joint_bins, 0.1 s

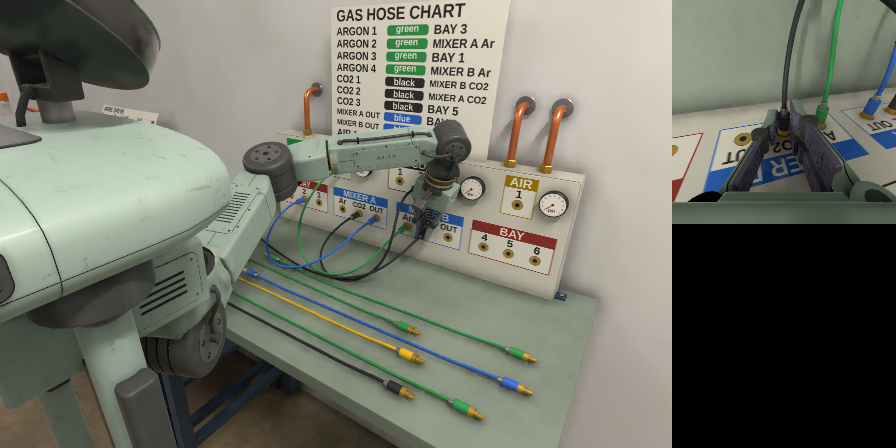R joints -26 111 88 78 -92 -101 -50, 829 -86 99, 20 26 -94, -1 97 26, 15. Torso joints 550. Base. Camera -8 -458 519, 73 55 -41, 60 -80 -1

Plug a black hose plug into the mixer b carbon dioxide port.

128 128 128 128 128 128 128 0 128 128 128 128
